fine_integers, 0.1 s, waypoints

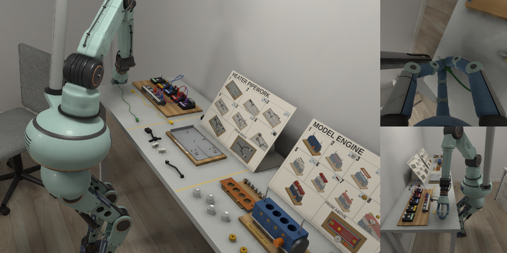R 269 463 42, 8 69 -72, -8 -72 -69, 3, tips 0 -6 142, 11 3 145, -11 3 145. Base. Camera -364 -1293 807, 48 73 -48, 86 -50 9
26858,46312,4181,-23720,1377,-527,342,0,-614,14228,1135,287,14520,-1097,268,14534,0,0,0

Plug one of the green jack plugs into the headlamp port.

26903,46312,5120,-23729,1250,-471,0,0,-53,13926,-809,-402,13364,862,-421,13367,-91,-3,-5
